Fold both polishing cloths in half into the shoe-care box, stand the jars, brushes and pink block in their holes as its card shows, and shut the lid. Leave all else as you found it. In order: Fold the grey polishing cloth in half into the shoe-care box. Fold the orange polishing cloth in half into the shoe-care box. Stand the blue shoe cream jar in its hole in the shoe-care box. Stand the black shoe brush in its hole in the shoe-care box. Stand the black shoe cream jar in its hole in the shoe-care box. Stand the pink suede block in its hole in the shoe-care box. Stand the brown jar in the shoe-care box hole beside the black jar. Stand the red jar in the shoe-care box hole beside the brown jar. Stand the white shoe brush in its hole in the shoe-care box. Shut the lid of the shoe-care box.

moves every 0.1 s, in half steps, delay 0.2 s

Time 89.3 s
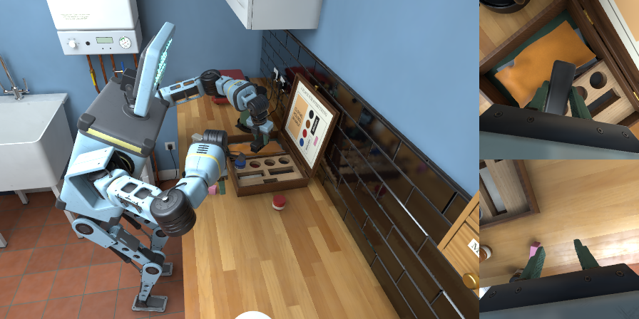C538 R489695454508600501520499402057e462647380 L533695532517596521577501436039e472645581

L569500417499560498500
L563502422499558498500
L553512437499546498500
L537528458501532497500
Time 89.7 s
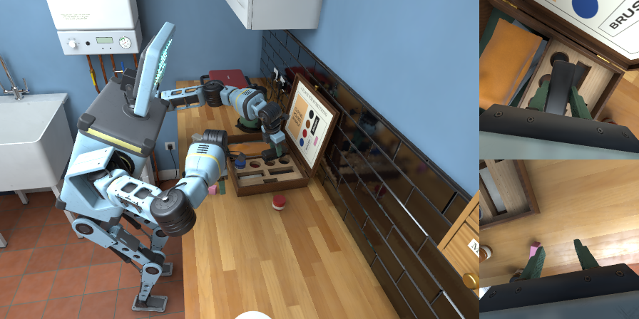C538 R489694454508600501520499402057e462647380 L548696512524596512543500410039e476648560

L521538480501518497500
L511542494
L504532500500502500500
L501516502
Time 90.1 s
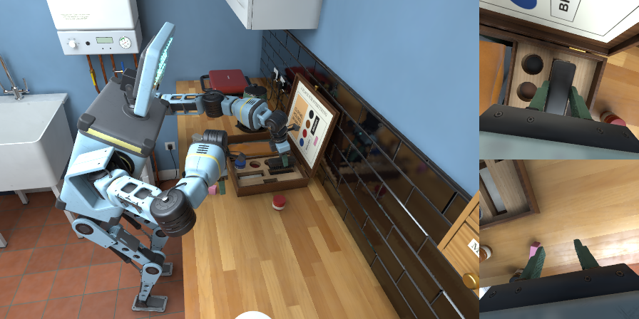C538 R489695454508600501520500402057e462647380 L554702504527596506523500403039e476654545

hold
hold
hold
L501500502
L498500505
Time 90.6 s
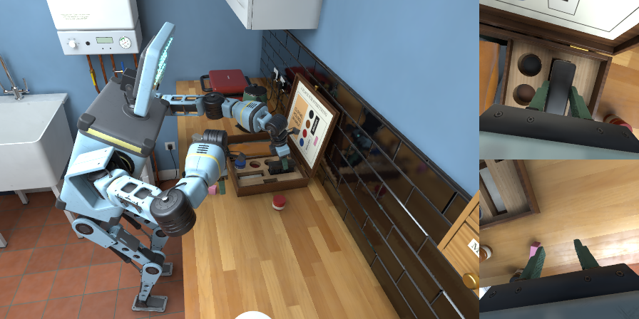C538 R489694454508600501520500402057e462647380 L555705504527596506523500403039e477656545

L497502506
L497506504
L498510501
L500512500
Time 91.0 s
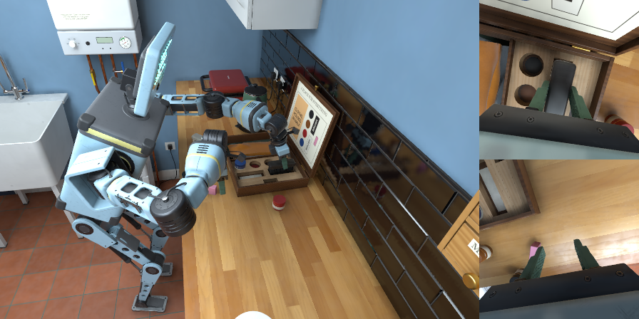C538 R489694454508600501520500402057e462647380 L554705505527596506523500403039e477656547

L500512500
L500512500
L500514500
L500500500
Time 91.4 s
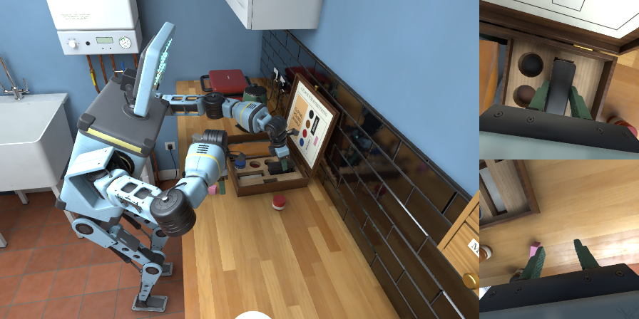C538 R489694454508600501520500402057e462647380 L554707505527596506523500403039e477657547

hold
hold
hold
hold
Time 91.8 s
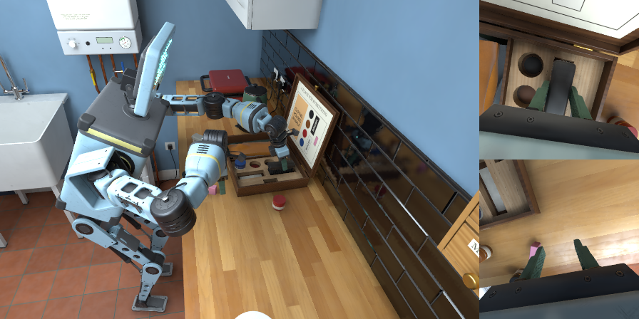C538 R489695454508600501520500402057e462647380 L554707505527596506523500403039e477657547

hold
L499492498
L499488498
L501490497
hold
L500498500500502500500
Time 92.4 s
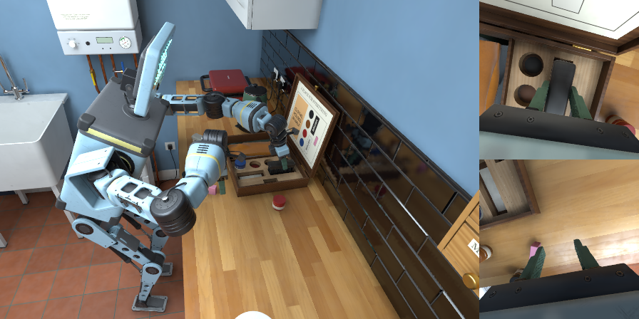C538 R489694454508600501520500402057e462647380 L554706505527596506523500403039e477656547

hold
hold
hold
L500504500
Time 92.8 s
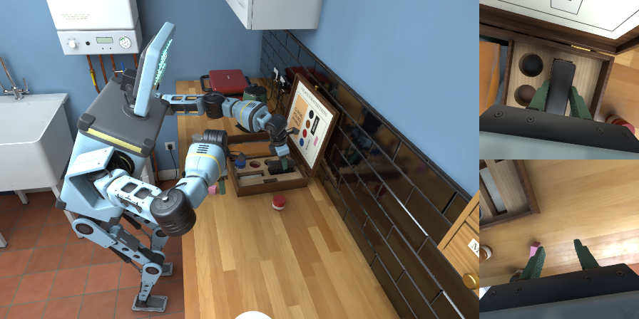C538 R489694454508600501520500402057e462647380 L554706505527596506522500402039e477656547

L500510500
L500512500
L500512500
L500512500500498500500
L500512500
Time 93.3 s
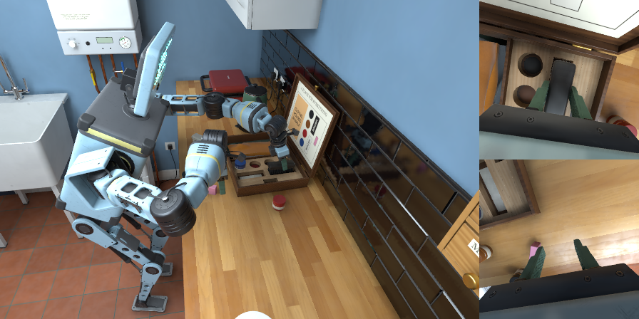C538 R489695454508600501520500402057e462647380 L554707505527596506522500402039e477657547

L500516500
L500500500
hold
hold
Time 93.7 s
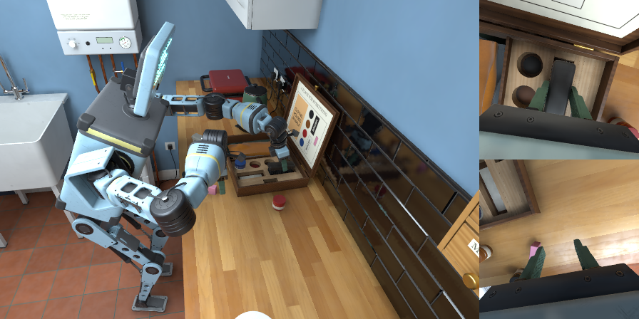C538 R489694454508600501520500402057e462647380 L555709505526596506523500403039e477658547

hold
hold
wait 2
L499504498
L499508498
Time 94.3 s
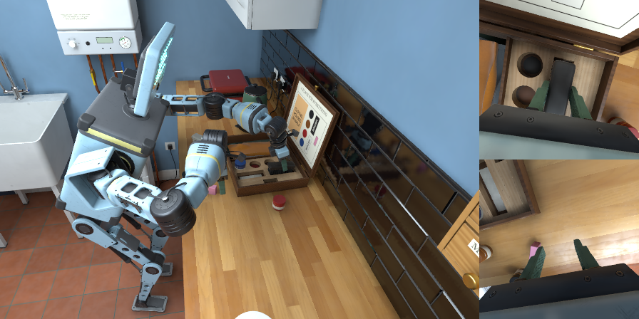C538 R489694454508600501520500402057e462647380 L555708505527596506523500403039e477657547

L500512500
L500514500
L500518500
L500500500500500500500
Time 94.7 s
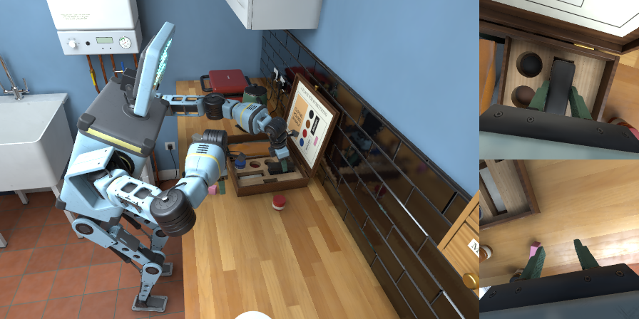C538 R489694454508600501520500402057e462647380 L554709505526596506523500403039e477658547

hold
L500494500
hold
hold
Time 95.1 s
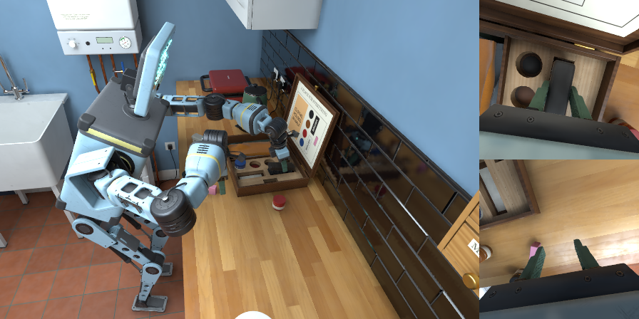C538 R489695454508600501520500402057e462647380 L555709505526596506523500403039e477658547

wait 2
L499502498
L500508500
L500512500
L501510502
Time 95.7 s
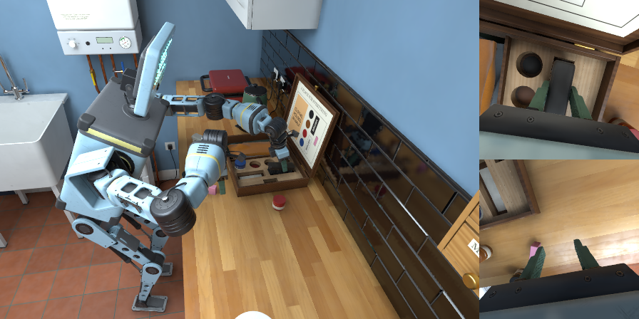C538 R489694454508600501520500402057e462647380 L554709505526596506523500403039e477658547

L500510500501502497500
hold
hold
L500500500500500500500
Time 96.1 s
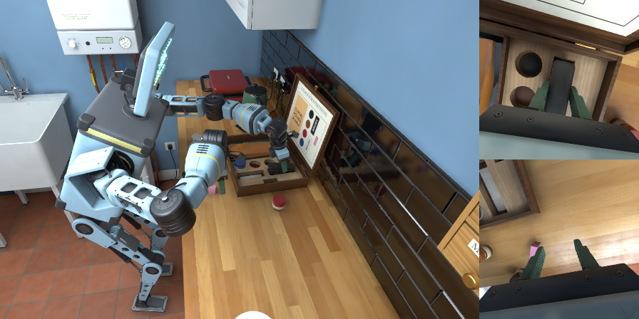C538 R489694454508600501520500402057e462647380 L554710505526596506523500403039e477658547

hold
hold
hold
hold
hold
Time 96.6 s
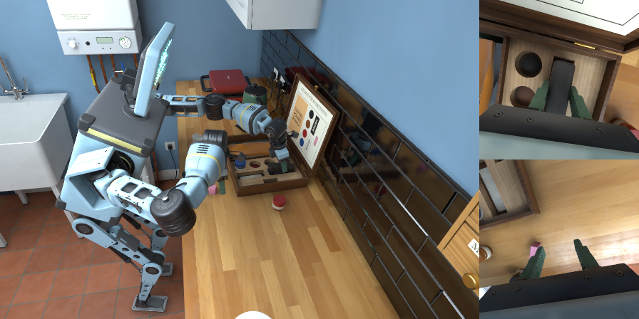C538 R489695454508600501520500402057e462647380 L554710505527596506522500403039e477658547

L503500501
L506498503501500497500
L511496503502498495500
L508500503503498489500
L504504500504500482500
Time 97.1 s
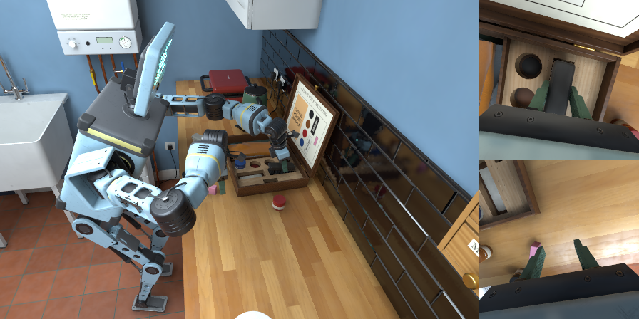C538 R489694454508600501520500402057e462647380 L555710505528596506523500403039e477658547

L501508502503500485500
L500508500502500490500
L499510498502500495500
L499508498
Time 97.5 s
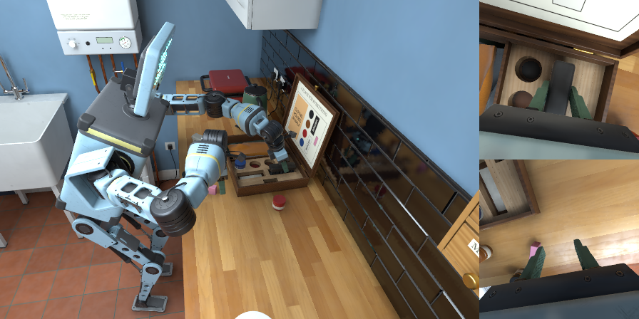C538 R489694454508600501520500402057e462647380 L556711506537592509523500403039e478658551

L498504501
L498502501500500500500
hold
L500502500500500500510
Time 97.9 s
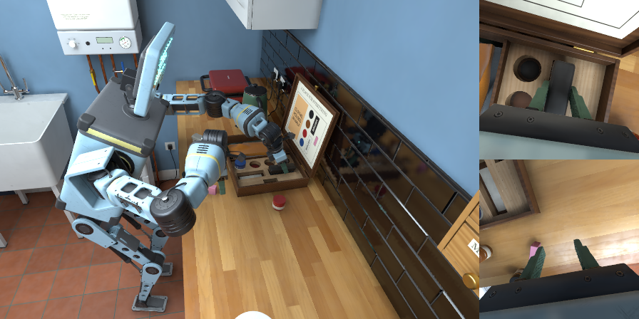C538 R489694454508600501520500402057e462647380 L556712505539591509523500403039e478658553

R501500488 L500502500500500500508
R500500470
R501500445
R501500425
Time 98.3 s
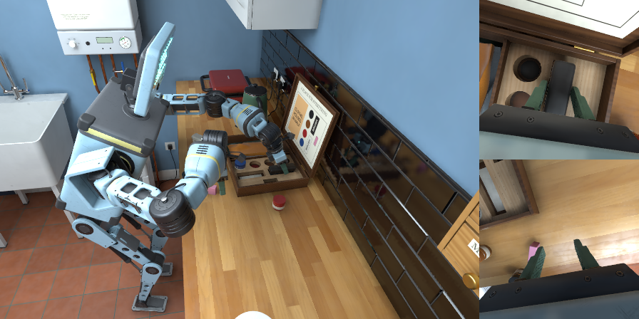C538 R489695452508600501520499402057e462647380 L556712505540591509523500403047e478658553

R503500415 L500484500
R502500413e439512444 L500462500500500500503
R502500427 L487442500500494500500
R501498445499500498500 L463434499500486500500
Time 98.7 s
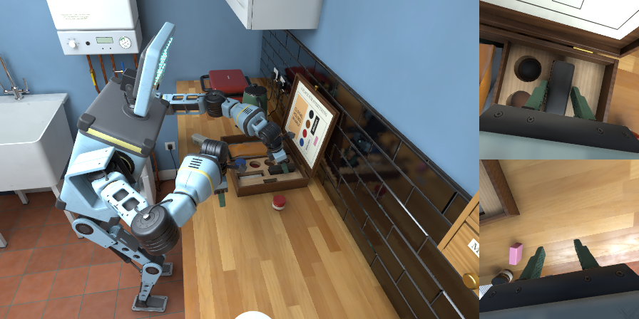C538 R489695436508600502520500402057e453650369 L556710505540591509523500403049e478657553

R502498470 L436446499500472500500
R501500488 L413476498501460502505
L400494498501454502500
L397500497500454500503
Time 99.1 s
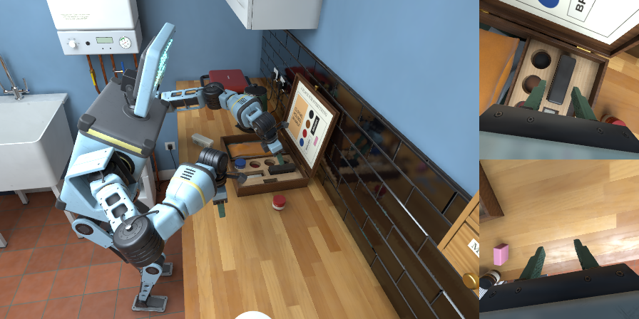C538 R489694426509600502520500402057e444652362 L546698505538591515537500407055e477650556

L395500498500454500500
L393500497501452502503
L393500497499452503500e496482500
L393500495499452503503e490466494
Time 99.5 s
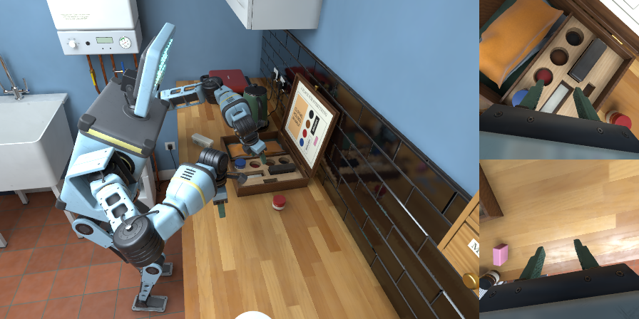C538 R489694426509600501520500402057e444652362 L524698505531591527566500425061e475645560

L393498495501452502500e488460486
L391502494501454502500e485456483
L393500493500454500500e485458483
L393500493499452503506e488470486
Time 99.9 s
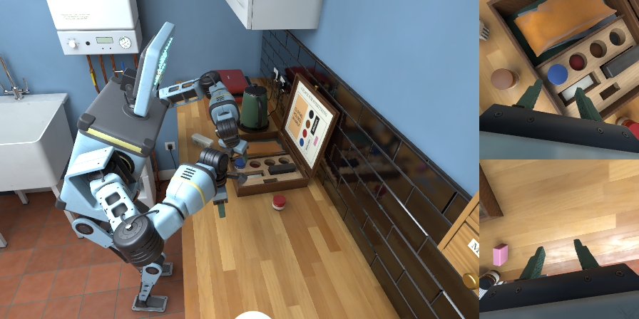C538 R489694426509600501520500402057e444652362 L501697504520591536588500452064e473639559

L391502494499450503500
L393508493499450503500
L399512492501462502500
L406518493501480502500
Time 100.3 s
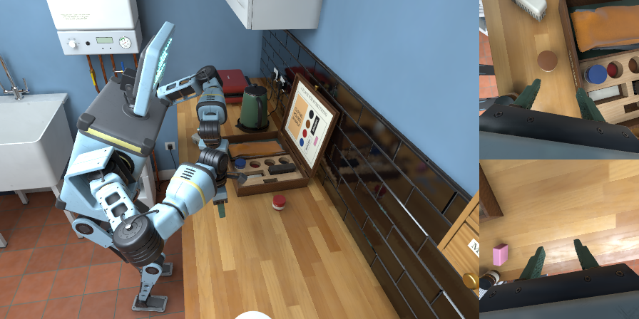C538 R489694426509600501520500402057e444652362 L479698503507591540599499485070e471631557

L425522494498492501500
L443520494e497496486
L464514496
L486506498501500502500
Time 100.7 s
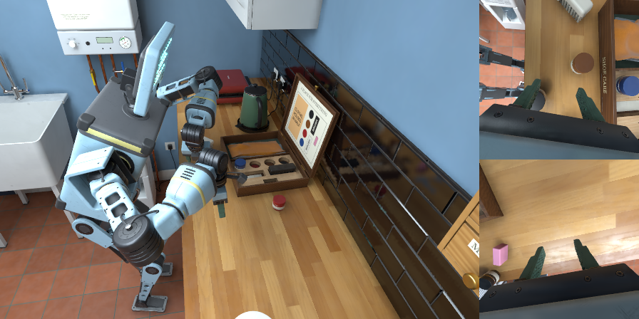C538 R489694426509600501520500402057e444652362 L460701502501591541600499499070e470631554

L497502499
hold
hold
hold
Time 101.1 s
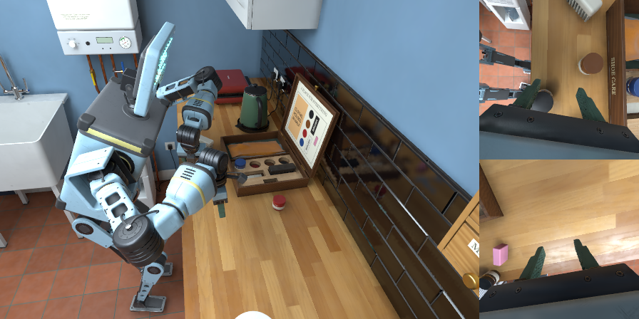C538 R489694426509600501520500402057e444652362 L457703501500591541600500499070e470630552

B498497500
B493489500
B488481500
B485477500
B486479500
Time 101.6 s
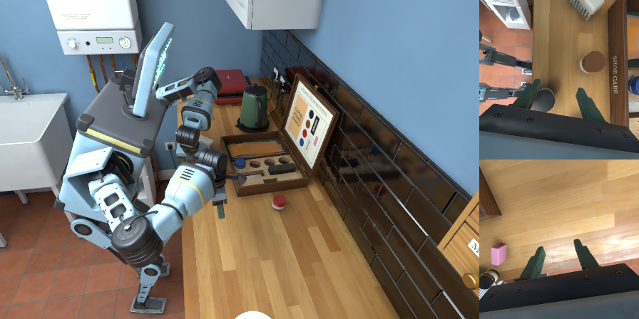C538 R488694424508600501520499402057e443652360 L456703499500591540600500500070e469631550

B490486501
hold
hold
hold
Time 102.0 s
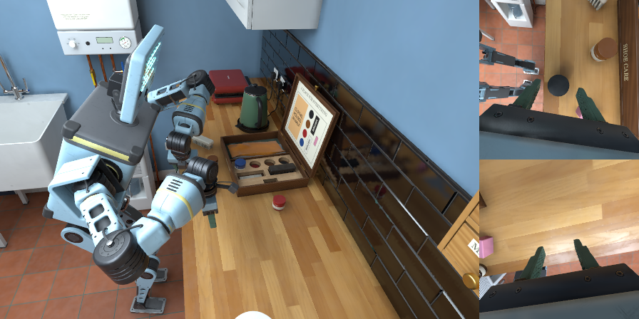C538 R482694415509600502520500402057e438652352 L450703490500591541600500500070e464631542

hold
hold
hold
hold
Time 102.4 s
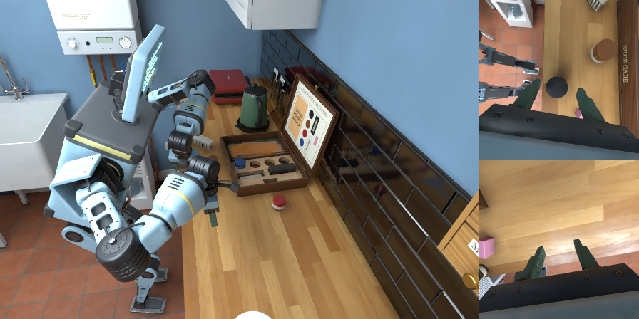C538 R483694416509600501520500402057e438652352 L451703491500591541600500500070e464631542

L501512502
L500526500500500500497
L498534501
L498536501500500500497
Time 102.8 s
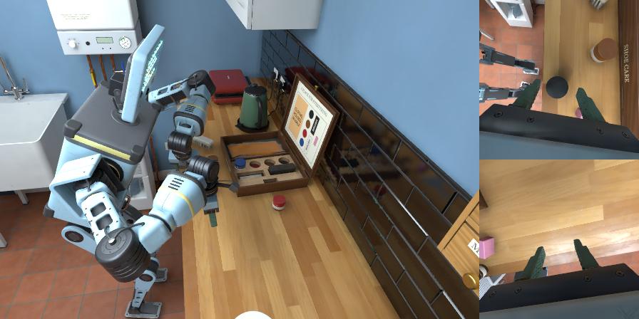C538 R483694416509600501520500402057e438652352 L451704491500591541600500500070e464631542

L498534501
L500530500500500500476
L501518502
L501506502
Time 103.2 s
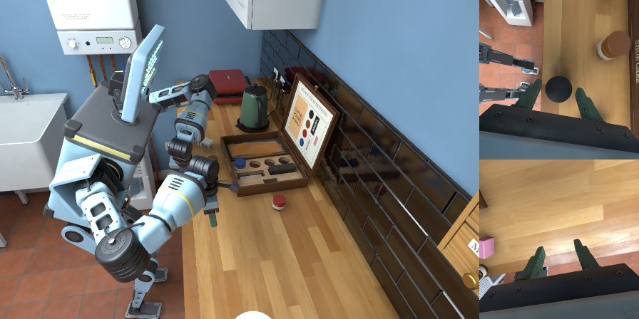C538 R483694416509600501520500402057e438652352 L451712491500591541600500500059e465635540

hold
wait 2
L500480500499500498490
L501452502
L506424503
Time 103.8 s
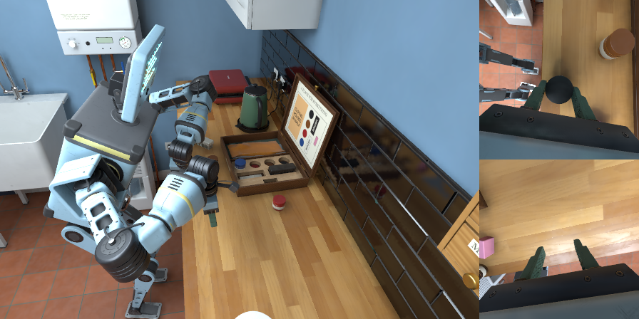C538 R483694416509600501520500402057e438652352 L450713491500591541600500500049e466636540

L519414506500504500500e482456525
L554434517500520500500e486470534
L592462529500536500500
L616486537501544502500
